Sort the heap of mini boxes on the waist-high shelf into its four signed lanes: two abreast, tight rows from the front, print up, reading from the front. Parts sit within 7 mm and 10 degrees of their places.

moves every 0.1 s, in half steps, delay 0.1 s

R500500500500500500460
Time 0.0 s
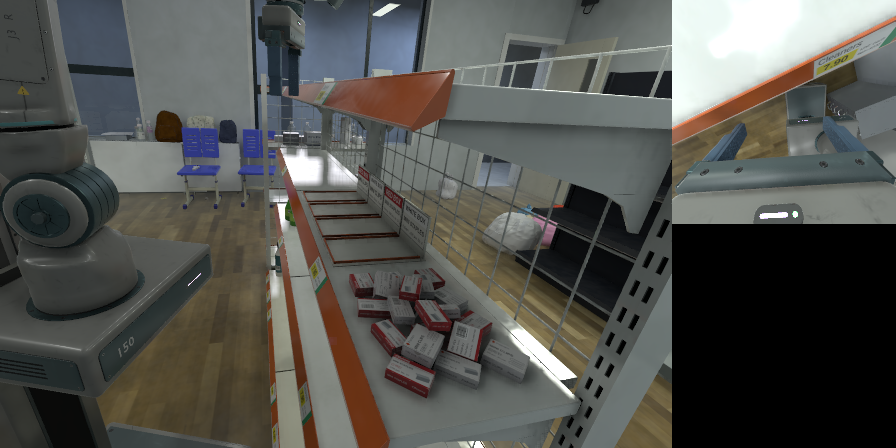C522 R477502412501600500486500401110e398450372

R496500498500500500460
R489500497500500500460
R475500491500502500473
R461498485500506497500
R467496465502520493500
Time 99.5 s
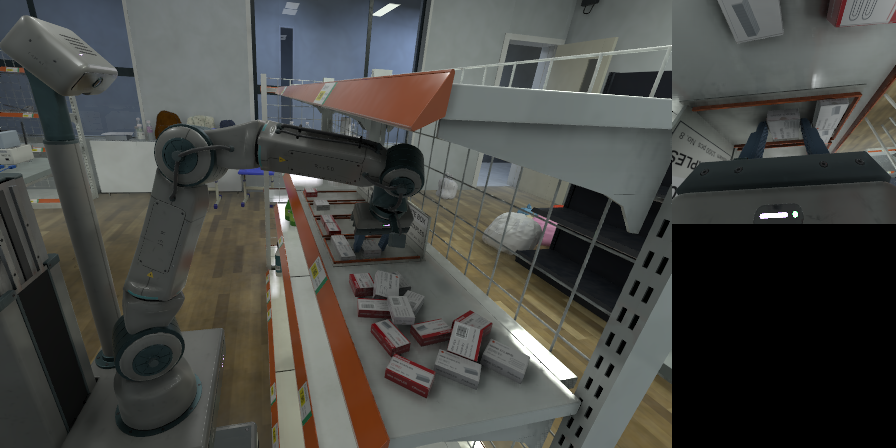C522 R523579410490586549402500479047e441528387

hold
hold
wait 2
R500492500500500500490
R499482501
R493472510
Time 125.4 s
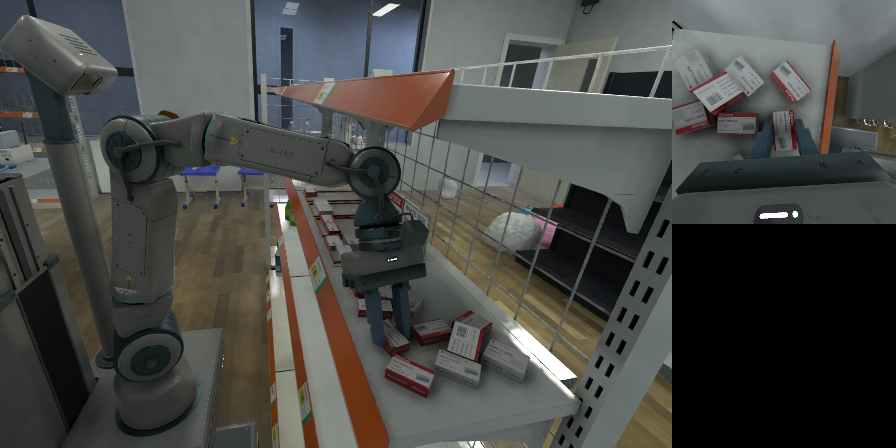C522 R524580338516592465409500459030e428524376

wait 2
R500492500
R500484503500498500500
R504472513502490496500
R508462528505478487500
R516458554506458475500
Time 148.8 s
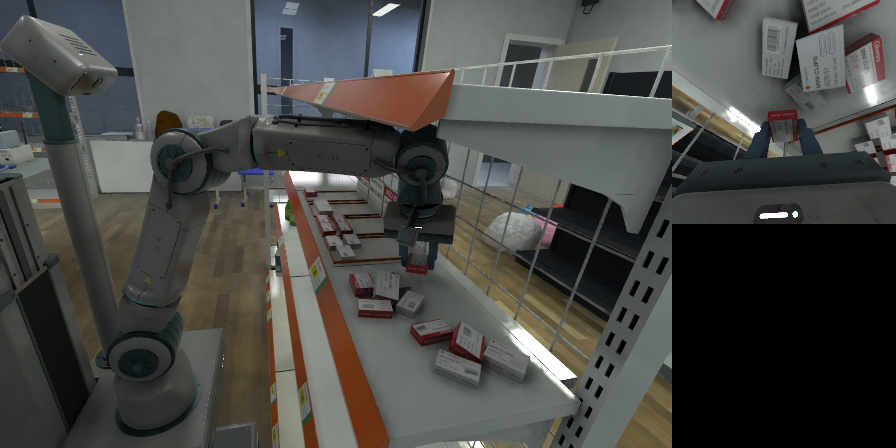C522 R542573385520592533405510528037e444528378

R454510608502446496500
R460510585500454508500
R469510560498464521500
R481510532498478524500
R490506515498488516500
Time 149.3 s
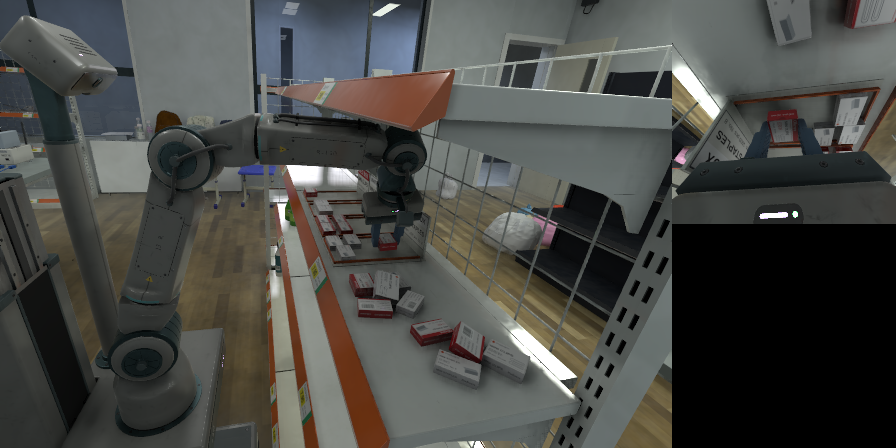C522 R531575410498593538402505483037e445529383

hold
R499500501500498503500
hold
hold
hold
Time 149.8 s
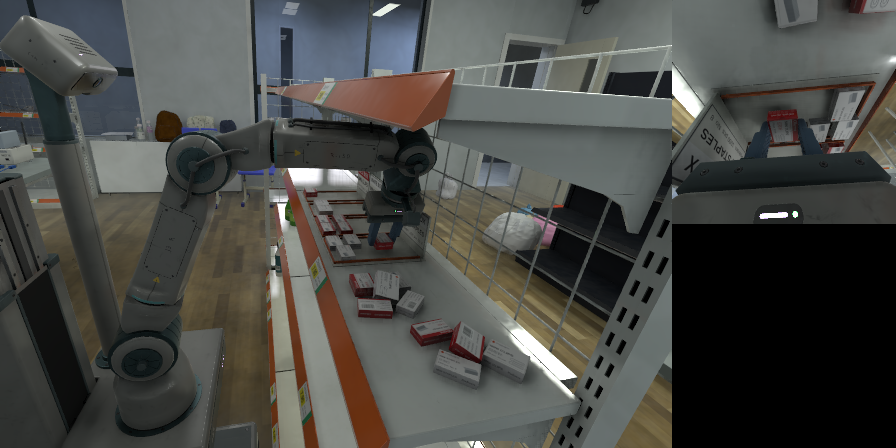C522 R530576411492592537402500479037e447529383

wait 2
R500504497
R500510497
R500514497
R500514500
R500512500
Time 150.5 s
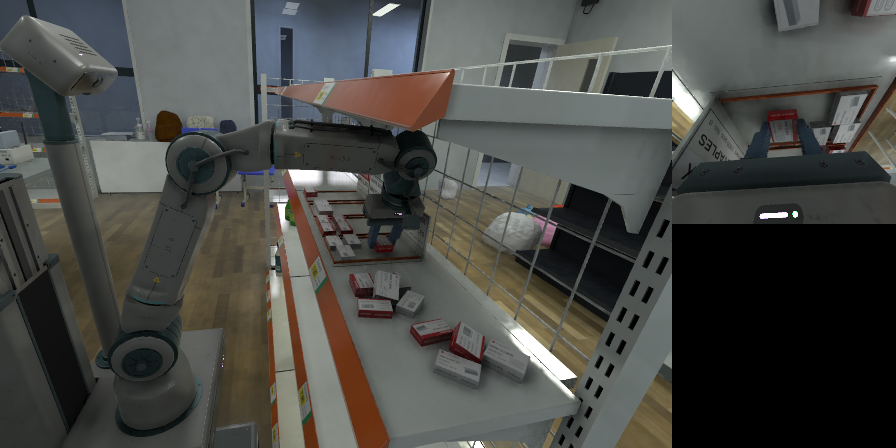C522 R530578411492592537402500479037e447529383

R500508500
hold
R500500500
hold
hold
R500500500500500500510
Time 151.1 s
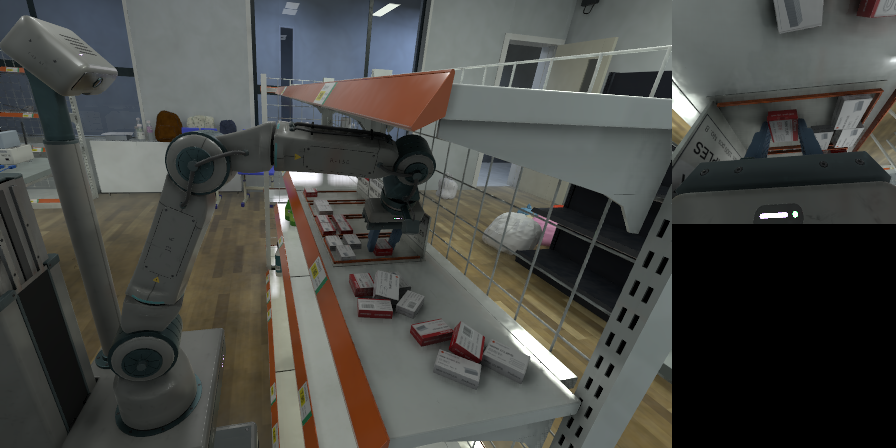C522 R530579411492592537402500479037e447529383

R500500500500500500508
hold
hold
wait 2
R500500500494500497500
R500500497485500495500
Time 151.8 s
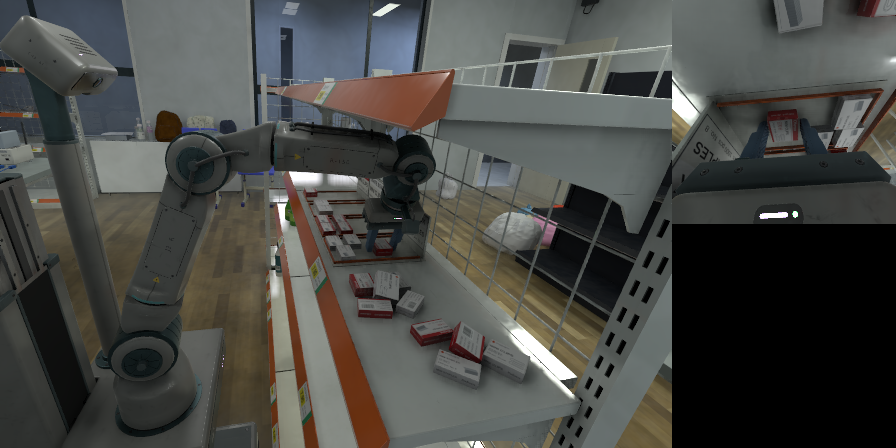C522 R530579411492593537402500479045e447529383

R500500497465500492500
R502502496442500489500
R500502494423500483500
R502500493413500481500
R502496493418500481500
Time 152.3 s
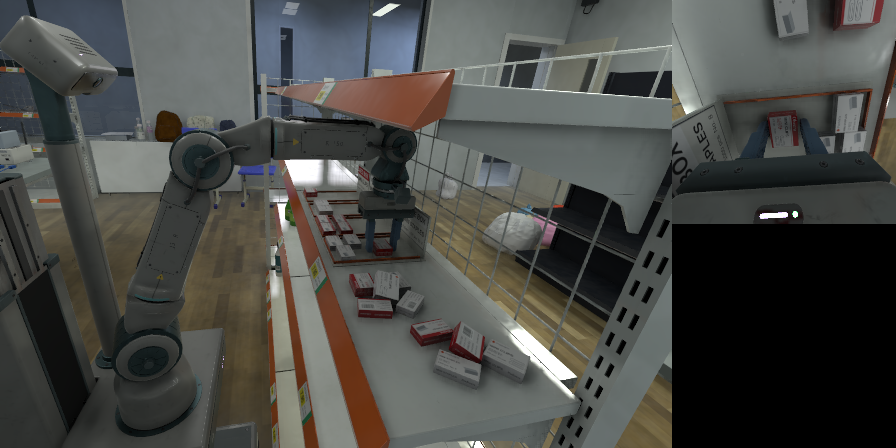C522 R530580409502600493402500479045e445529389

R502494496432500484500
R500494497456500489500
R501498499475500494500
hold
R499500499
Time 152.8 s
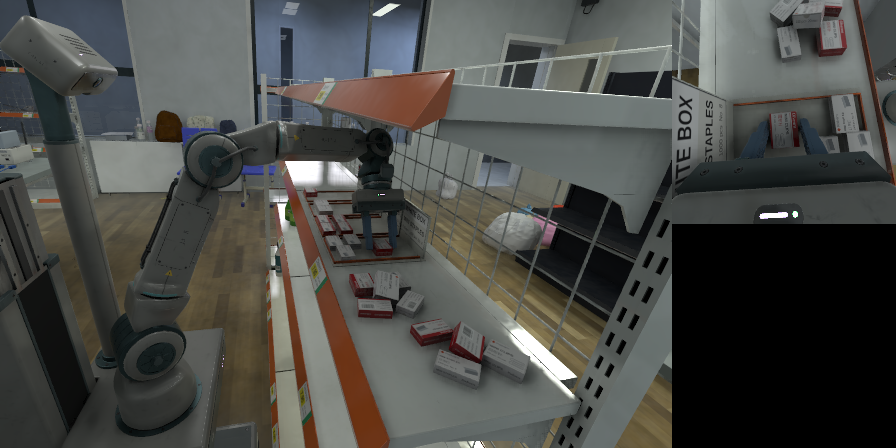C522 R530579409511587452402501479045e445531399

hold
hold
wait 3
R500502500507500502500
R501502501514502503500
R501502501518502505500
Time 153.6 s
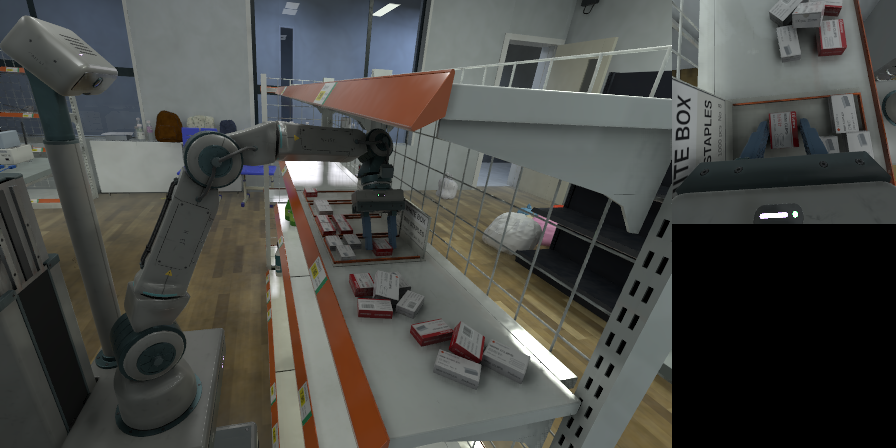C522 R530579409510589455402501480045e445531398

R500500503515500505500
R500500503510500502500
hold
hold
hold
R499498499500500500484
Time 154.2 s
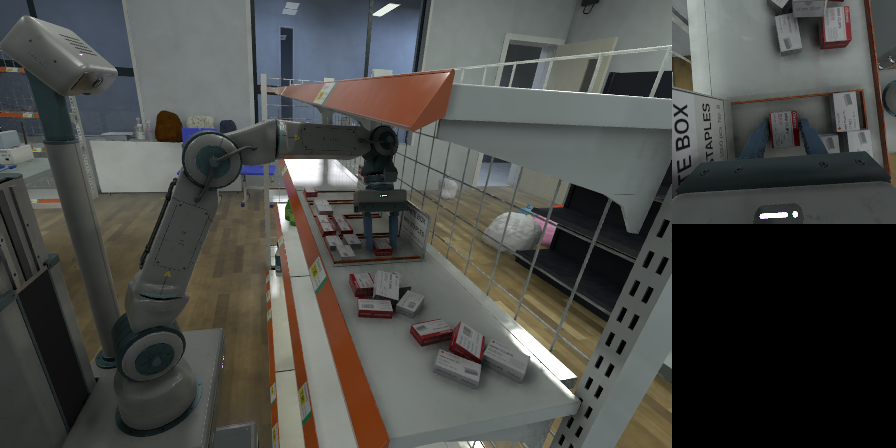C522 R530579409508592462402501480045e445531397

hold
hold
hold
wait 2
R500494500
R500484500501498501500
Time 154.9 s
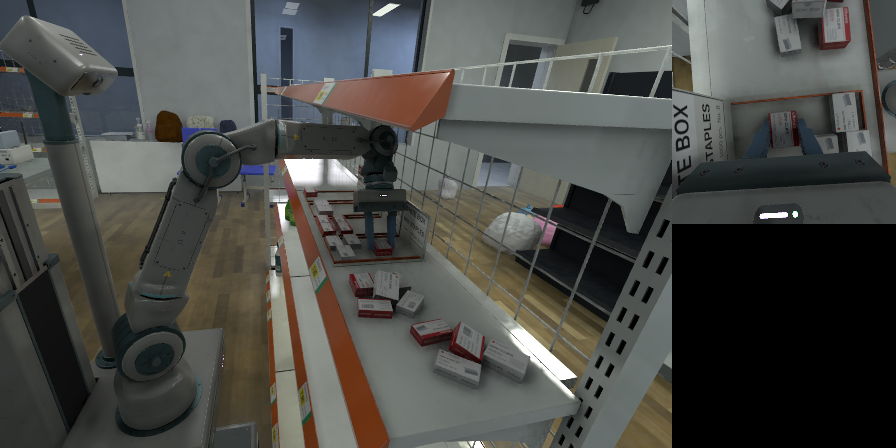C522 R530579409508592462402501480037e445531396

R497472508503490500500
R494466520504478499500
R486472544507456496500
R480484566510434493500
R473492584509416486500
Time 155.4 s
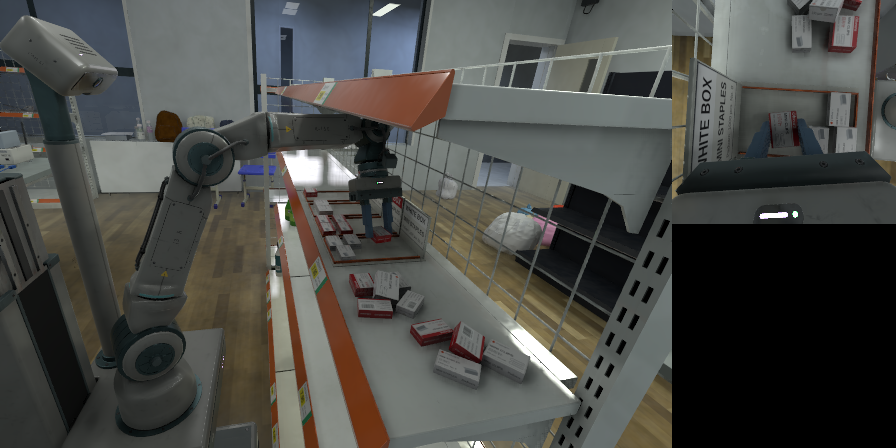C522 R528573415517593469409503459037e442529395

R468492594506404483500
R465492603500398486500
R462494605493396490500
R458496607486398491500
R455494607482398493500
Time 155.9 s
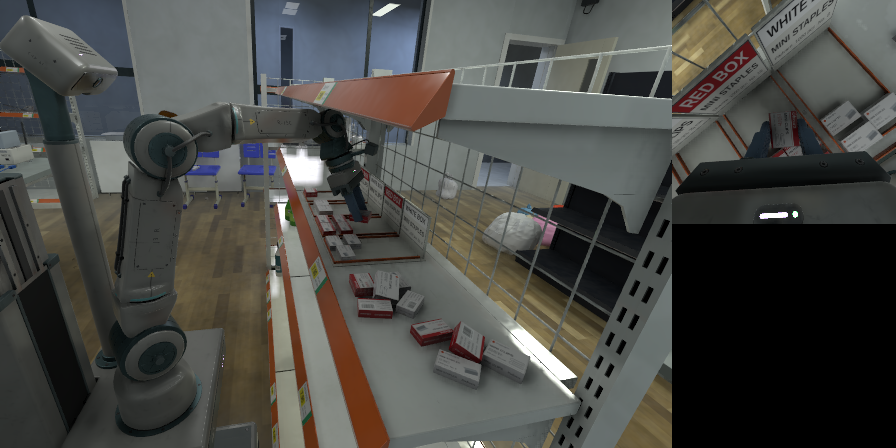C522 R520571440543590496473509404037e428525387

R452494606480398494500
R452496606479398492500
R451496605479398490500
R451498605480398488500
R450500606483398491500
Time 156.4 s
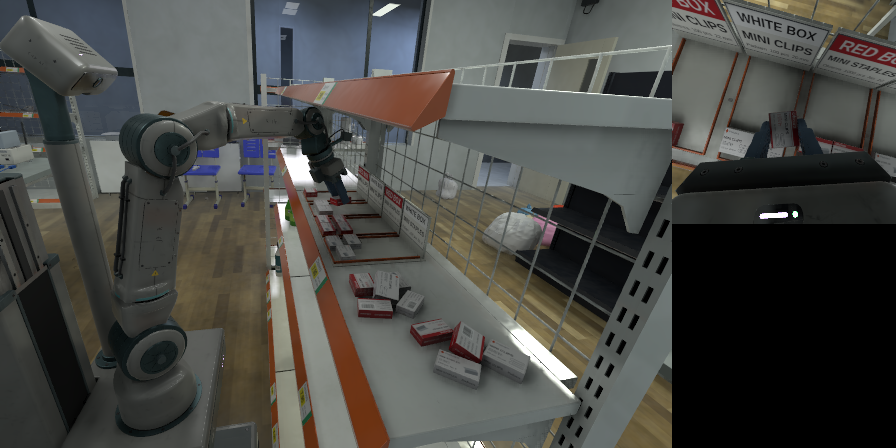C522 R507570471542588522566487426037e427525390

R448504605485398495500
R447508598487400507500
R447510587491406520500e555526558
R456510570497420525500
R463508554501438524500
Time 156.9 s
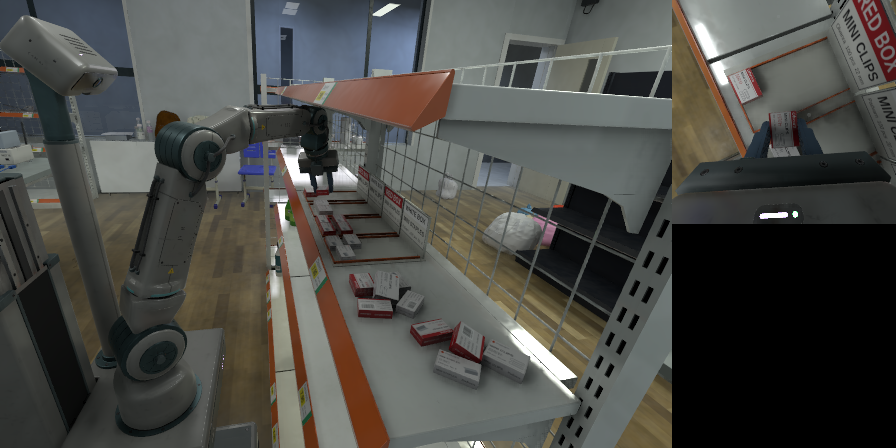C522 R495571493512592536599489494037e435529399

R477504531502460517500
R487502515503478511500
R494500506501490504500
hold
R500500500500500500500
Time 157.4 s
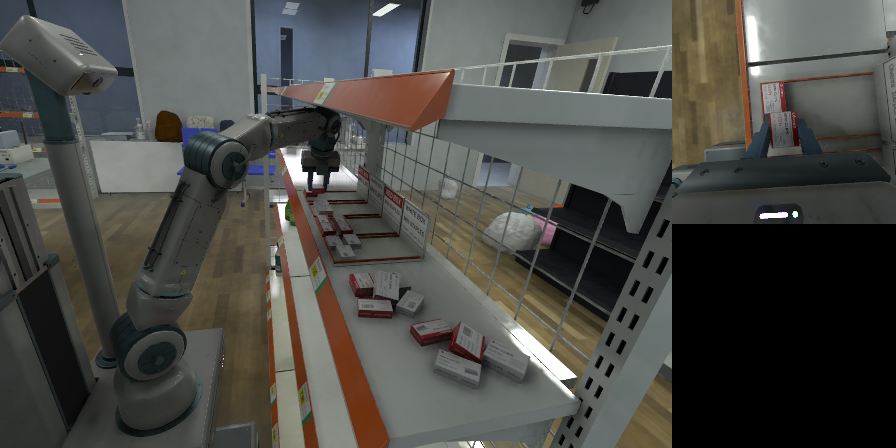C522 R490572499493592538598499521037e444534406

hold
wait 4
R500504500
R499508499501500499500
R499514499
R499516499
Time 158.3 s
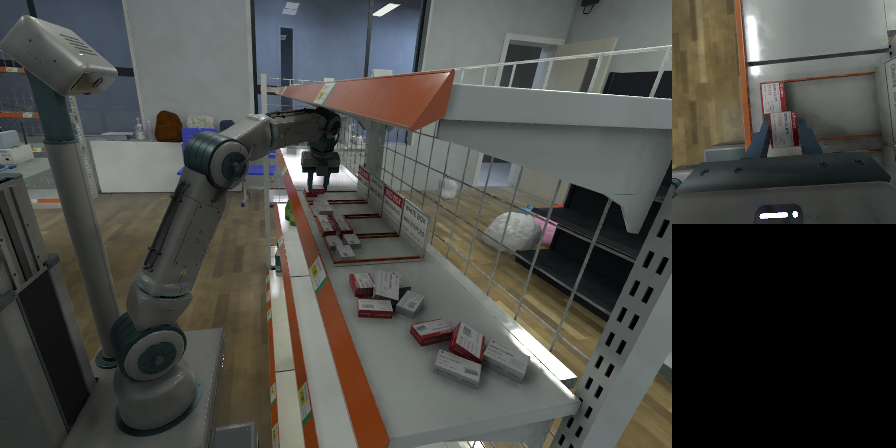C522 R490574499493592538598499520037e444533406

R498516504
R498514507
R498512504
R500510500
R500508500
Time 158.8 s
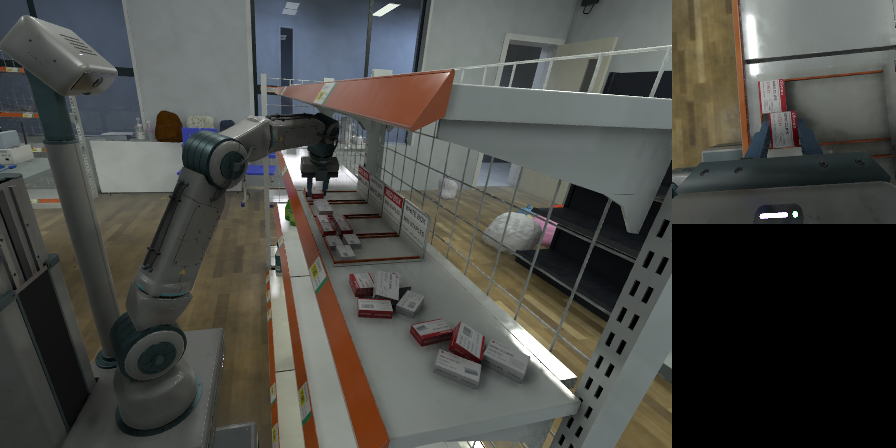C522 R490577500493592538598499520037e444533406

R500508500
R501506499
R500504497
hold
hold
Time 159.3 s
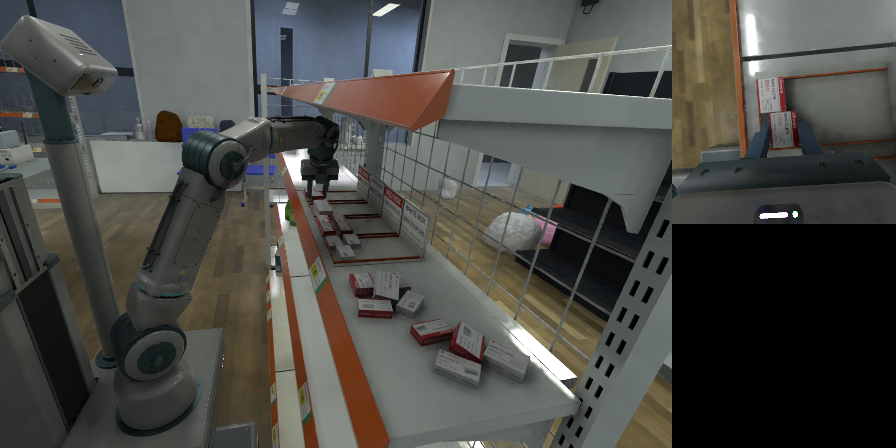C522 R490579500493592538598499520037e444533405

hold
R500500500500500500510
R500500500500500500505
hold
hold
hold
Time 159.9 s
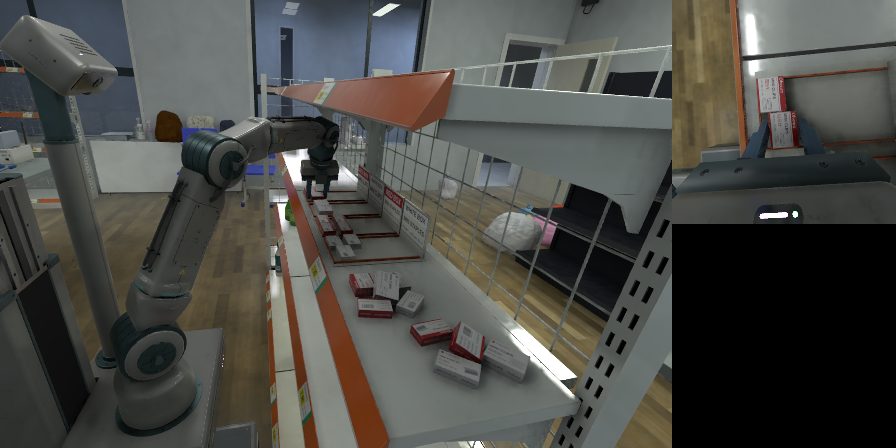C522 R490579500493592538598499520042e443533405

hold
R501494499
R501484499499502499500
R502470490499504499500
R503462477499508499500
R511470451497518494500
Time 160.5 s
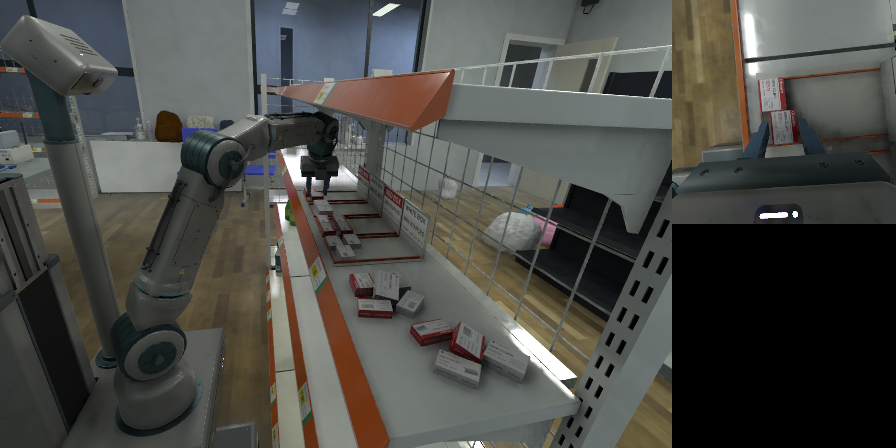C522 R490575498495592538598498519042e443533405

R519486424496528493500
R523494397496540490500
R530498378496548487500
R528498368497550486500
R528498365499550487500
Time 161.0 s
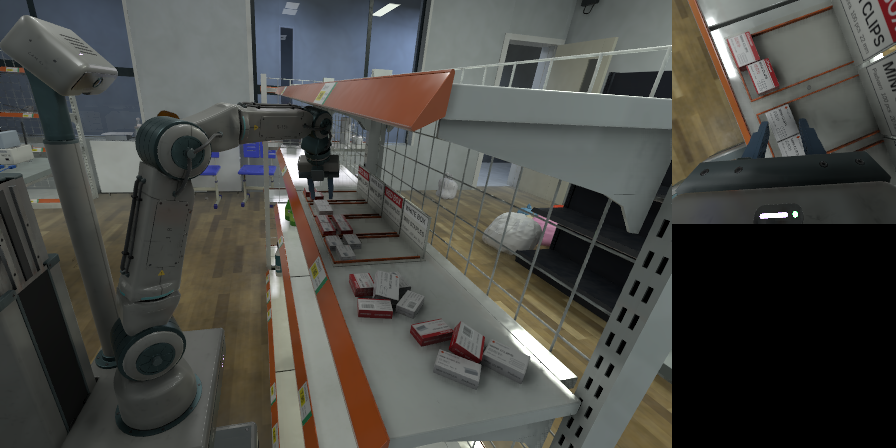C522 R495572475514593534599490487042e431526392

R528498365500550492500
R525498368500548497500
R525498368500546503500
R526498365500548503500
R526498365501548501500
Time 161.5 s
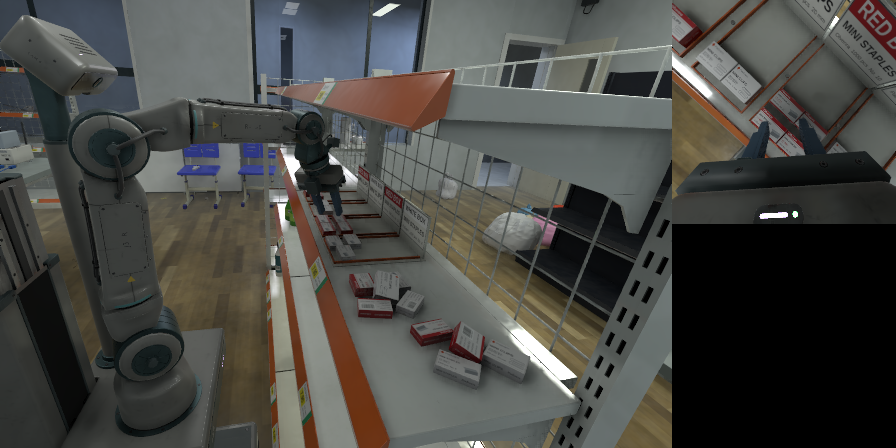C522 R503572437531592524581487443042e412523374

R524498366503548500500
R524500366504548499500
R524500366504548499500
R524500366506546497500
R527500366507546496500
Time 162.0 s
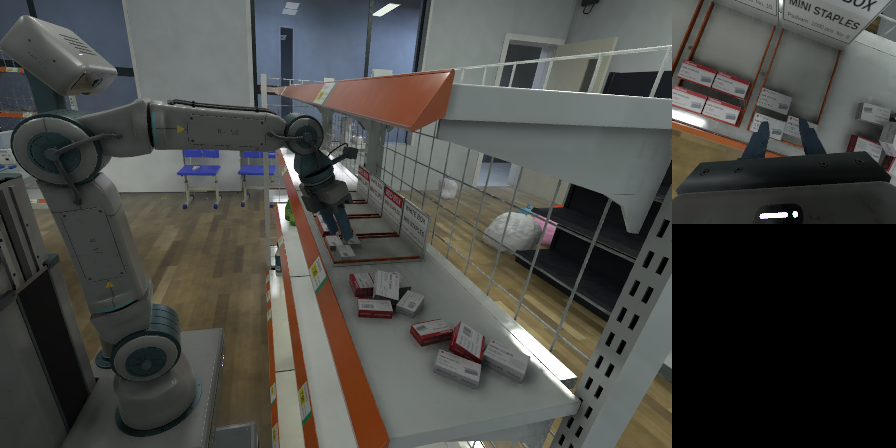C522 R509571402540591513551490414042e402524369

R524500366507546496500
R524500366509546495500
R524502369509546495500
R523502373510544493500
R521502394507536493500
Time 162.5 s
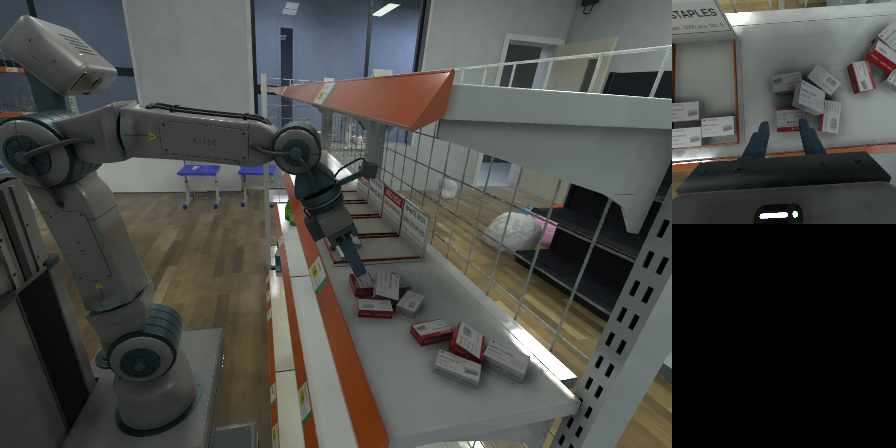C522 R515572368547588503513497401042e399524369

R515500417506528494500
R508500448504518496500
R506500472502510496500
R502500490
hold
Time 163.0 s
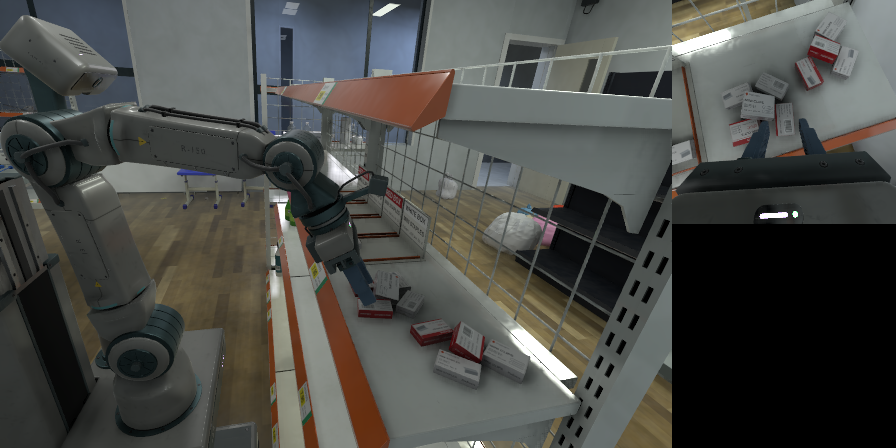C522 R517572356551586499498500400042e400524369

R500498500
hold
R500500500
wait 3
R500504500
R500510500501500501500
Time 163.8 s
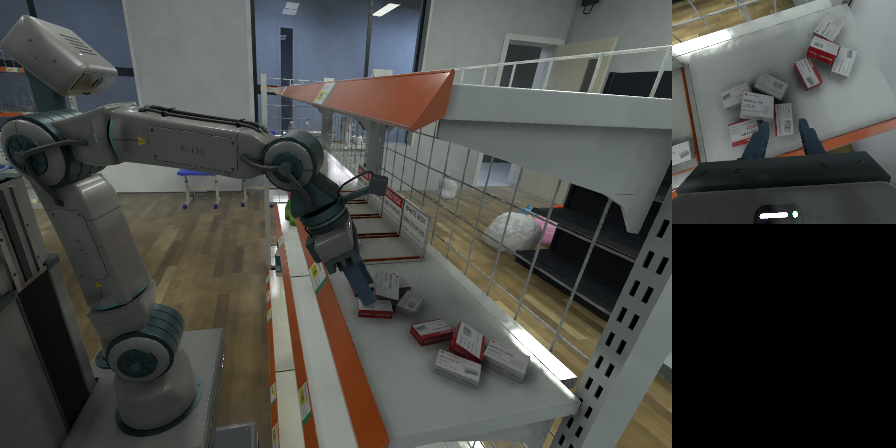C522 R517572356551586499498500400042e400524369

R500518500
R501524501
R501528501
R500526500
R500520500
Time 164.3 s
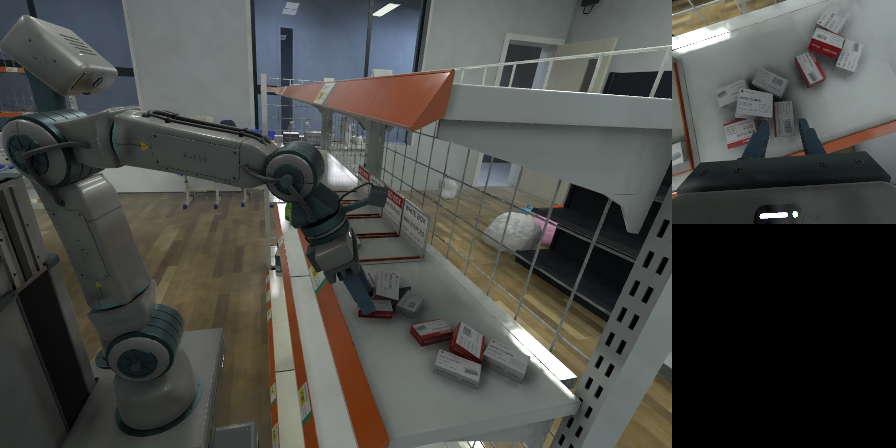C522 R517576356550586499498500400042e401524369

R500512500
hold
hold
hold
hold
R500500500500500500480
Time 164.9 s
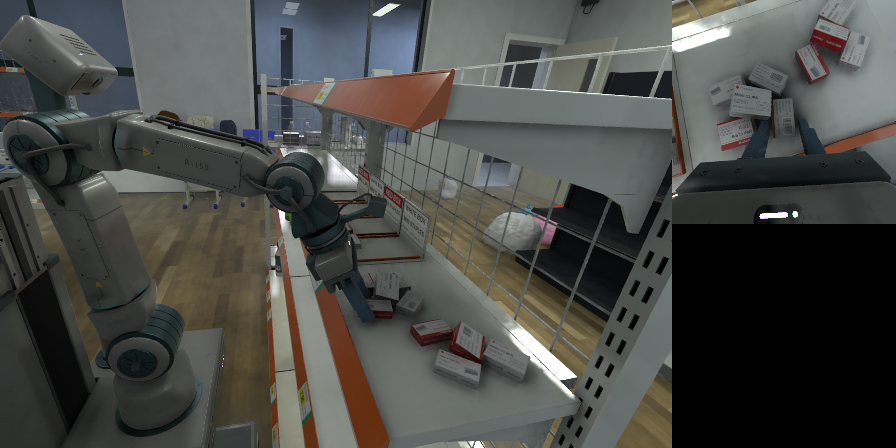C522 R517579356550586499498500400042e401524369

hold
hold
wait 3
R500492500500500500490
R500482503501502501500
R503464511511506500500
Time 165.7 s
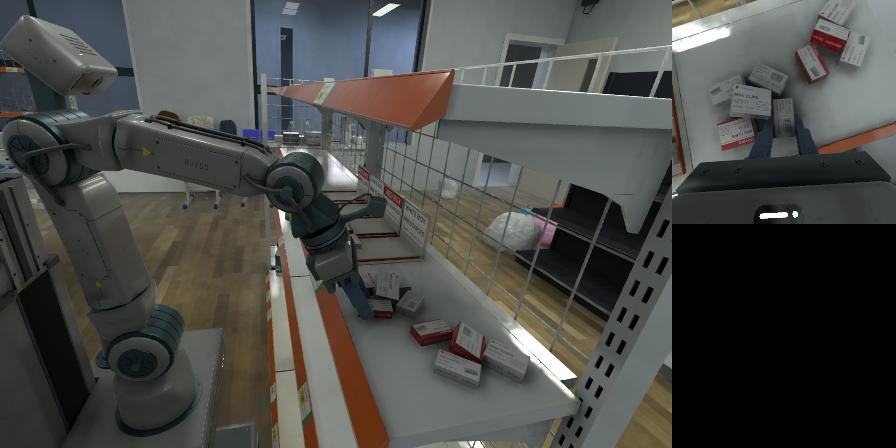C522 R517579356550586499498500400030e401524369

R506450527527512499500
R512444550554524501500
R518448571575534506500
R521460585586540515500
R519472590589540526500
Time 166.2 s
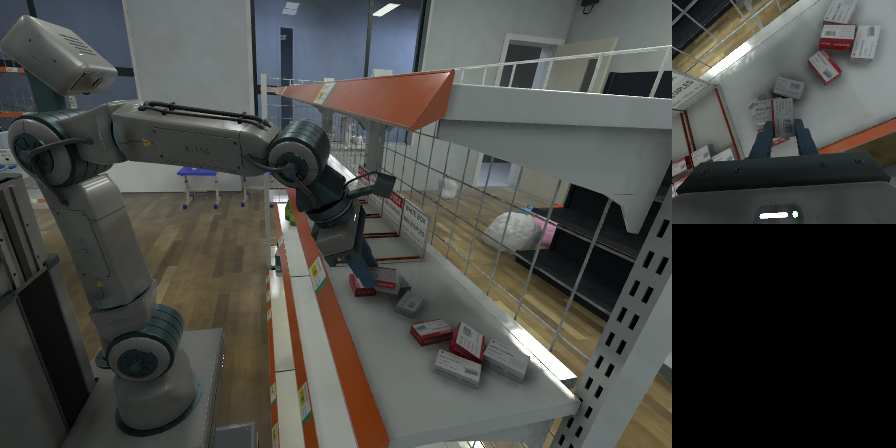C522 R519568365550584520482533407030e403524369

R515490585580536548500
R511502581571528568500
R508510578560524583500
R504508576555522589500
R504508574548518593500
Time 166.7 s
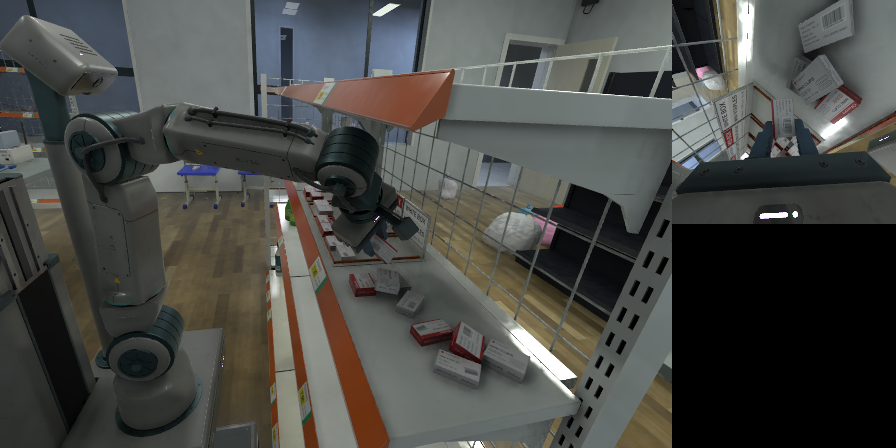C522 R523565388521574563428556458030e428524373

R504508571543516591500
R504510560534512581500
R502510545525508564500
R502508528515504541500e546518514
R501506516508502523500
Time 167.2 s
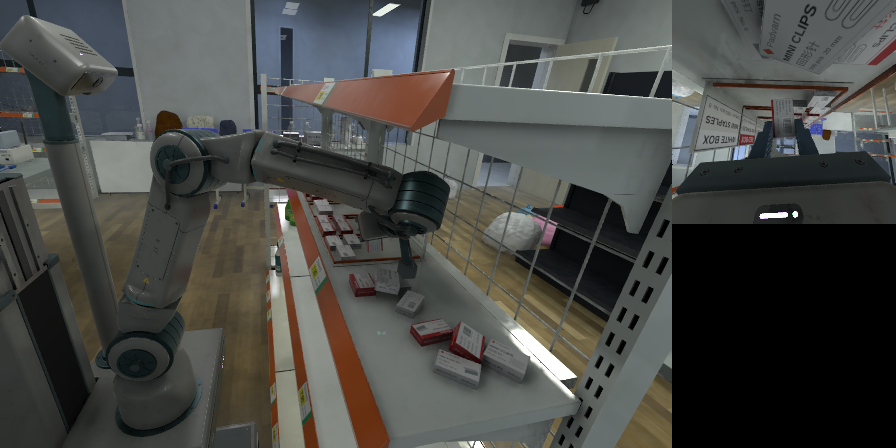C522 R524567403487555582403509478030e447529376

R500502508504500510500
hold
R500500500
hold
hold
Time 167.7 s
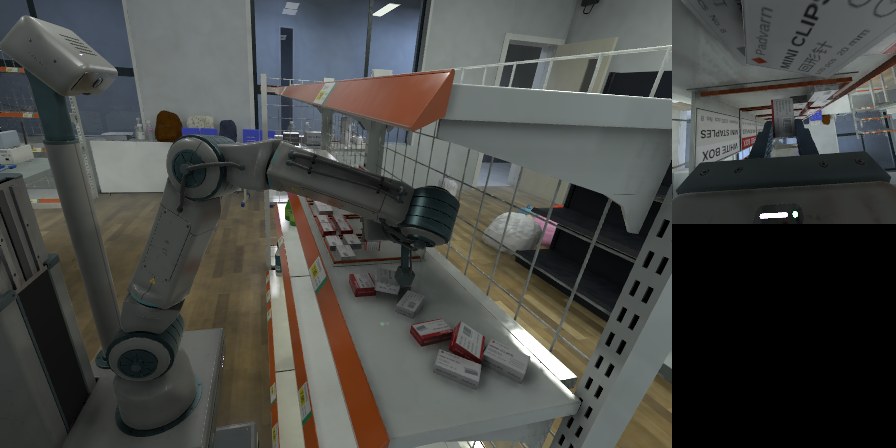C522 R524568405482550585402499479030e450530378

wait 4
R499504501
R497508503500498497500
R499512501
R500514500
R500512500
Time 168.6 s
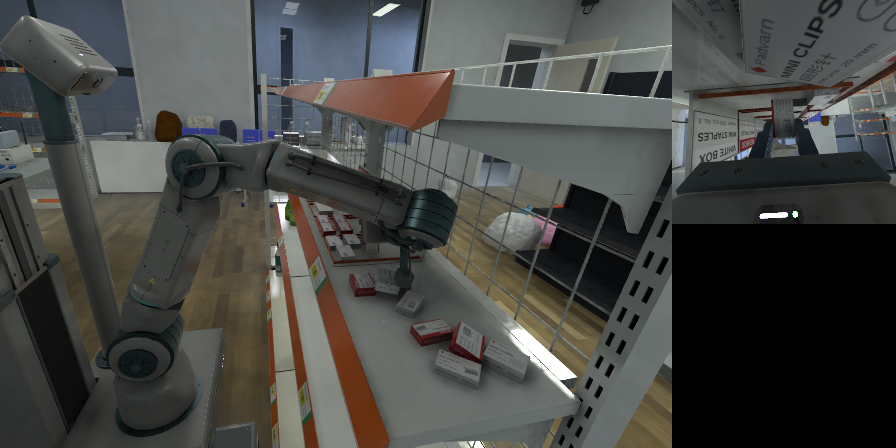C522 R524570405481550584402500478030e450530378

R500508500
R500504500
hold
hold
hold
R500500500500500500510
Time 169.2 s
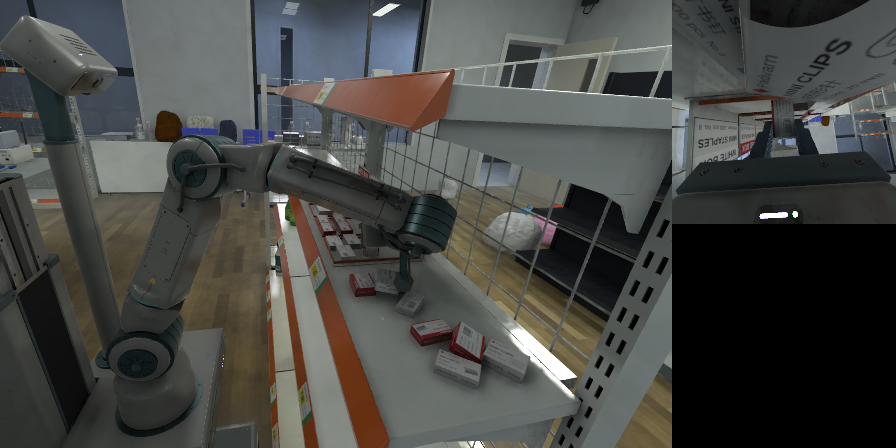C522 R524571405481550584402500478030e450530378

R500500500500500500508
hold
hold
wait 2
R500500500494500500500
R499502501487500498500
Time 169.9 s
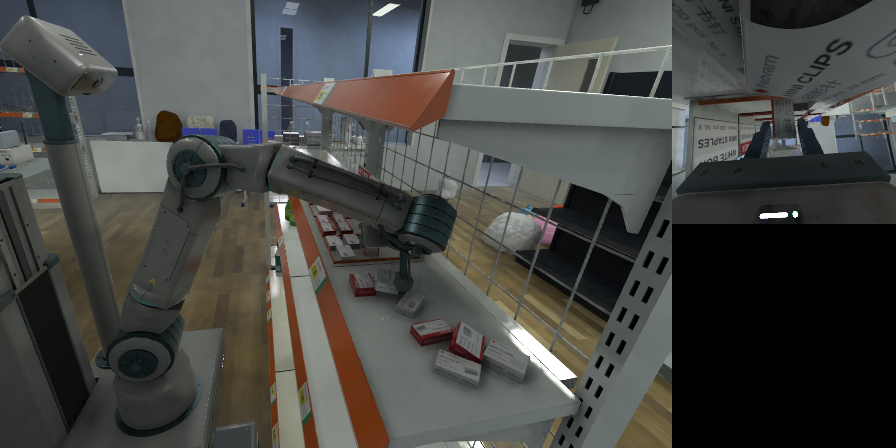C522 R524571405481551584402500478038e450530378

R499508501469500494500
R499514501451500489500
R499518501430500484500
R499522501416500481500
R500520500407500478500
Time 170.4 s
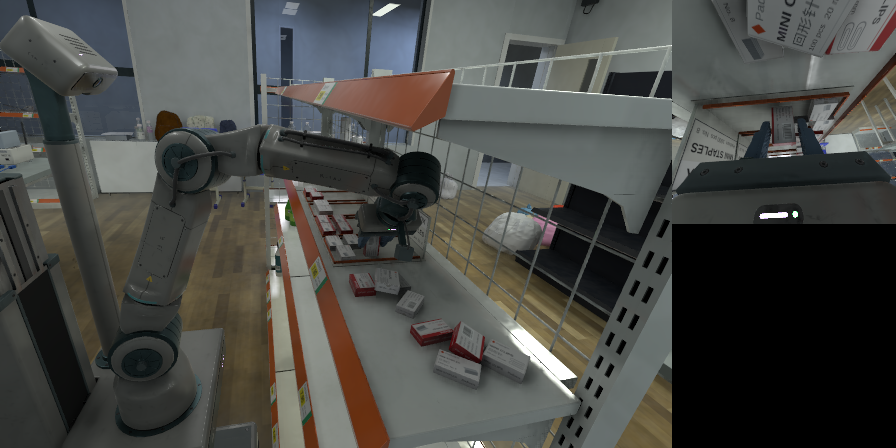C522 R523574405487581557402499478038e445528381

R501516499404500478500
R502508496404500478500
R503502497404500478500
R501496499406500477500
R500494500410500478500
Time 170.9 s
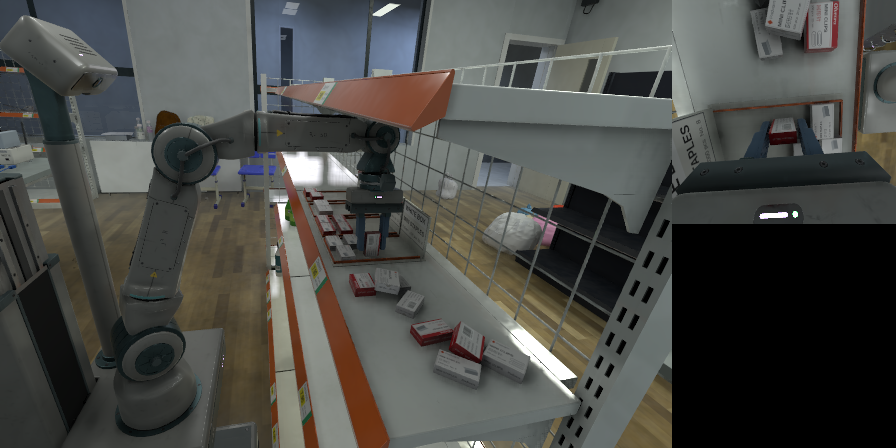C522 R524577405506595471402500479038e438528392

R500492500424500481500
R500494500441500487500
R500498500462502492500
R500500500479502495500
R499500499
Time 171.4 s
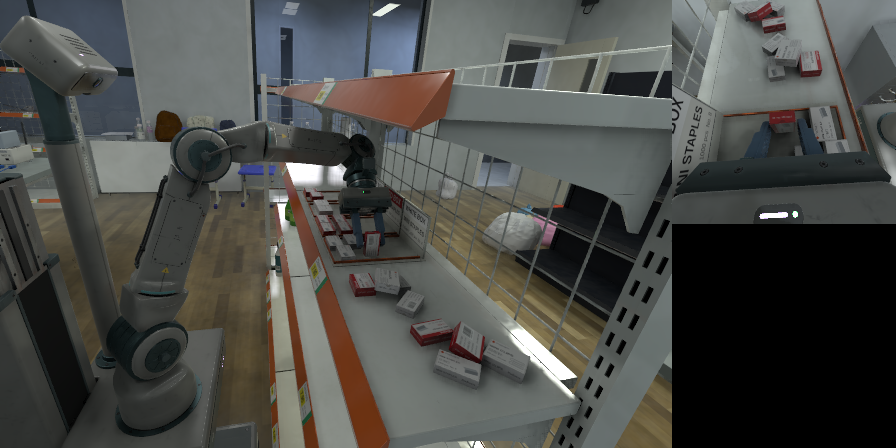C522 R524575405515572433402501479038e438530401

hold
hold
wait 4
R501500499499498501500
R501502499
hold
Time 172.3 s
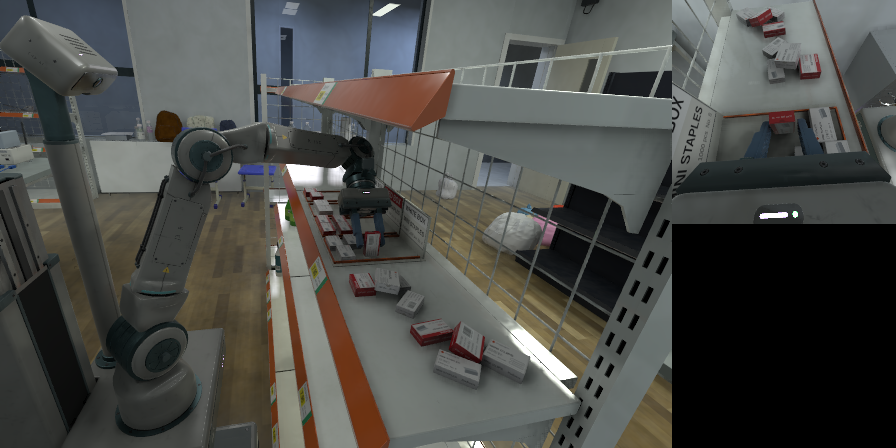C522 R524575405515571431402501479038e439530402

hold
hold
R500500500500500500484
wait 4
R500500500500500500490
hold
hold
R500492500
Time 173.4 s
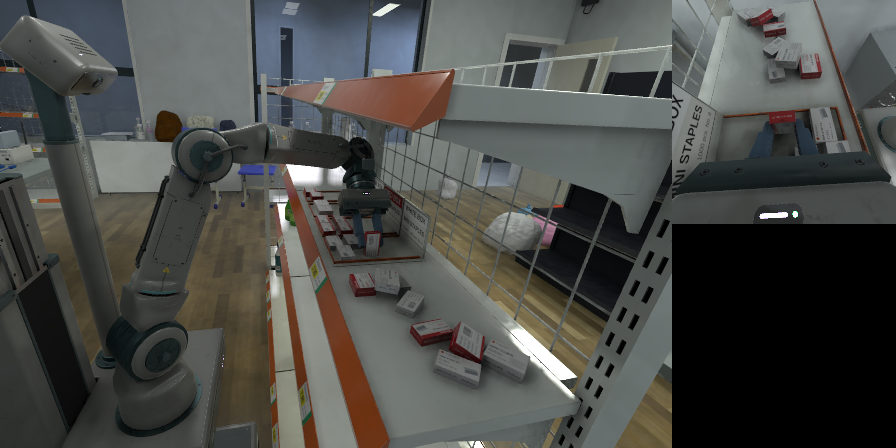C522 R524576405515571431402500479030e439530402

R500482503504498499500
R502470517520492489500
R505464534539488477500
R506472552557482464500
R507490568570476458500
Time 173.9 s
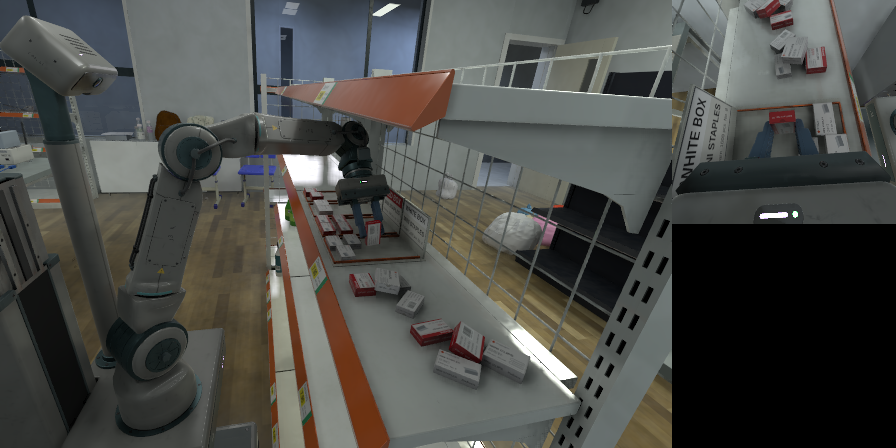C522 R525570410527579446405515474030e435528398

R502500584584474461500
R499504595594474474500
R492508596590478502500
R485508592580480529500
R483506586571480551500
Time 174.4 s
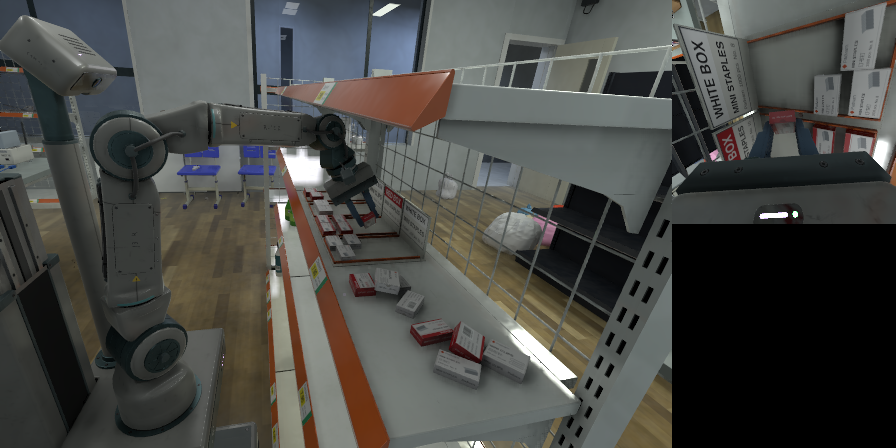C522 R524570432547587517414549483030e421523378

R478504579564478564500
R479502570557476568500
R479506562548478562500
R485508545539484549500e566522545
R491508528526490530500
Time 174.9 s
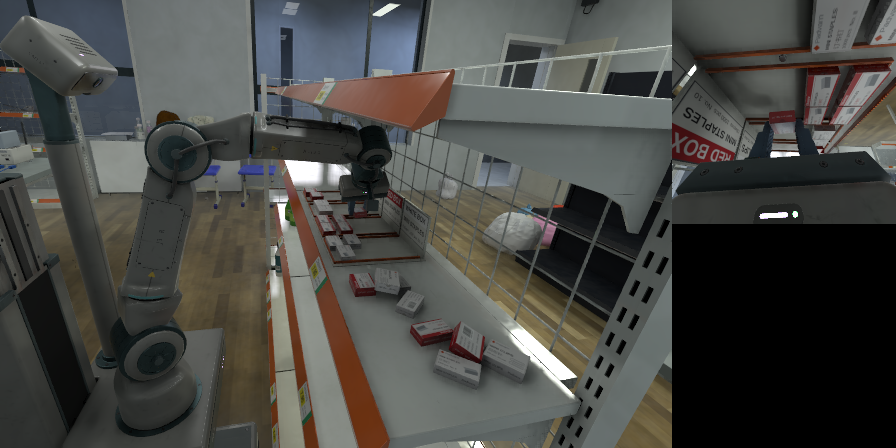C522 R519572451492576565402505481030e438528391

R494504514514494514500
hold
hold
hold
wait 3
R499508501501502501500
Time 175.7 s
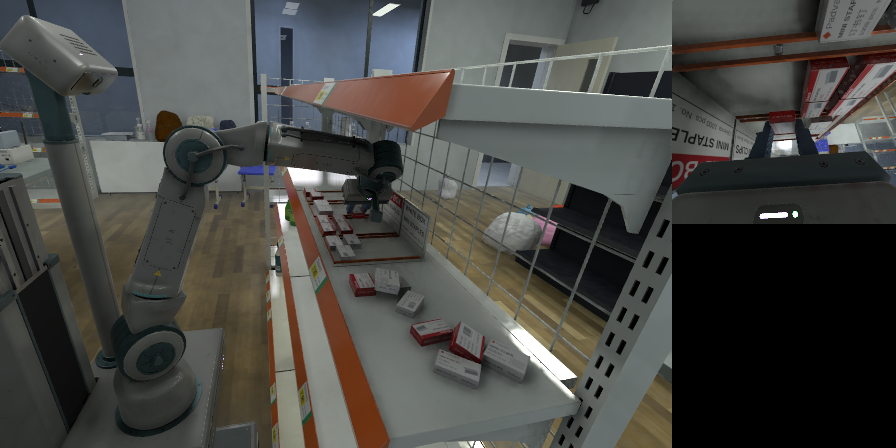C522 R518572452485571569402500479030e441529393

R499518501
R499522501500502500500
R500520500
R500516500
R500514500
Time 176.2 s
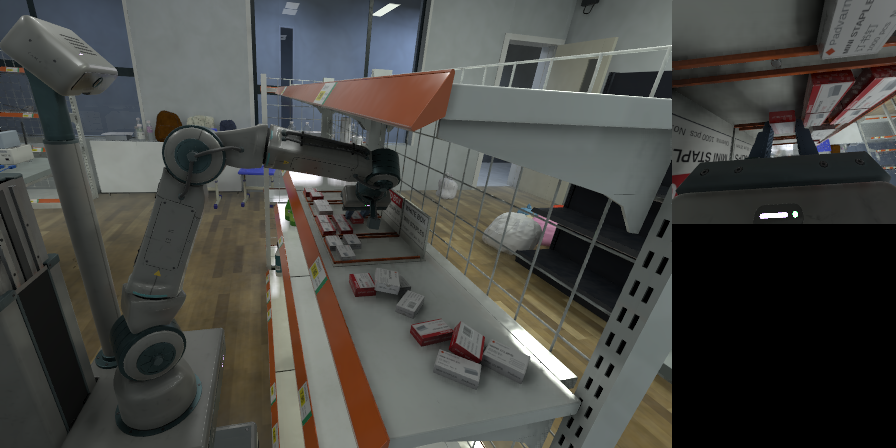C522 R518577453486571569402500480030e440528393

R494508500
R487504501
R483500500
R484502498
R490502498
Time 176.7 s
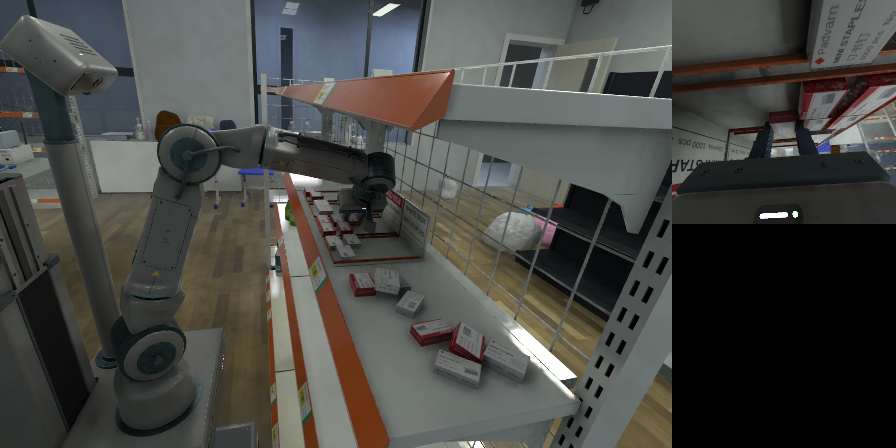C522 R515578453486571569402500480030e439528392

hold
hold
R500500500500500500510
R500500500500500500506
hold
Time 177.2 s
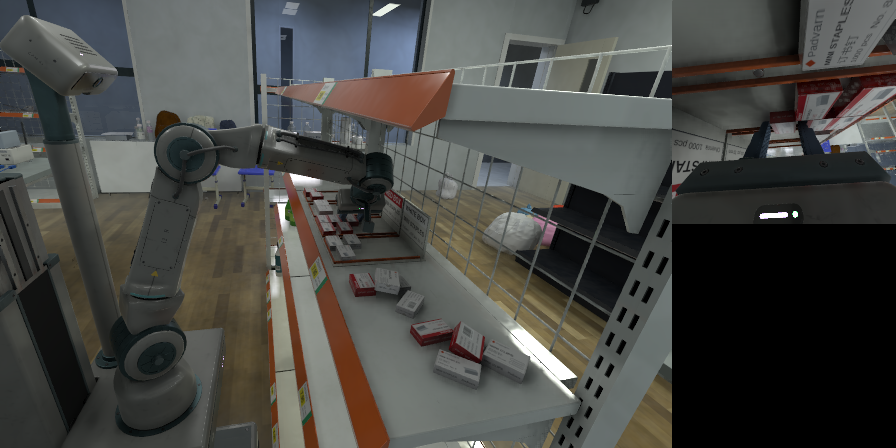C522 R515579453486571569402500480039e438527391

hold
hold
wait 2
R500492500
R500482497
R503470483502494493500
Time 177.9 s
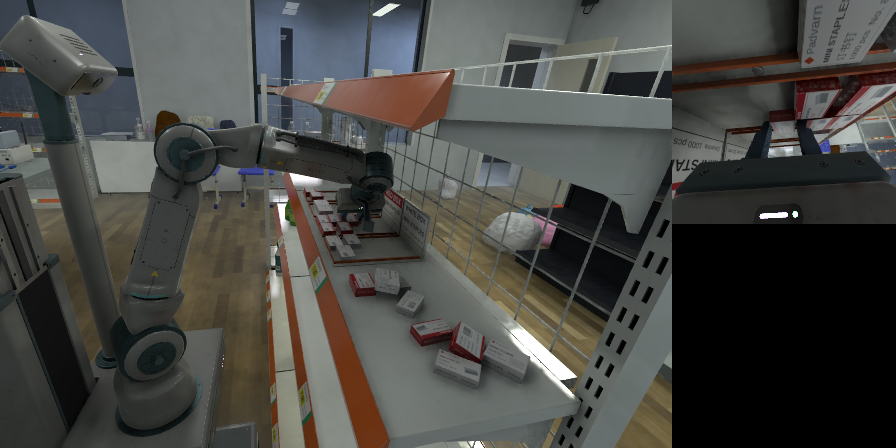C522 R515578453486571569402500480036e438527391

R508464465500488483500
R517468431502476468500
R525476404502464453500
R531484379503456442500
R533486369500450436500
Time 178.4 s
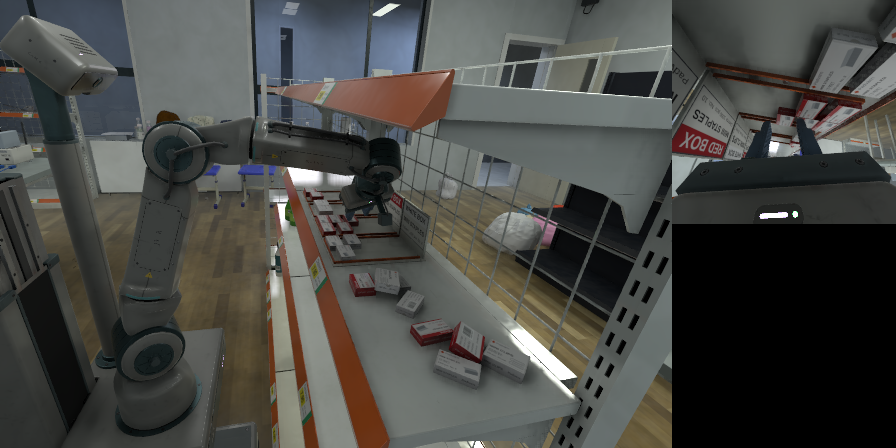C522 R519570437491573568411525461036e436526387

R534488362499448435500
R535488364496446435500
R534488362494446433500
R533488363492446433500
R534488365490446435500
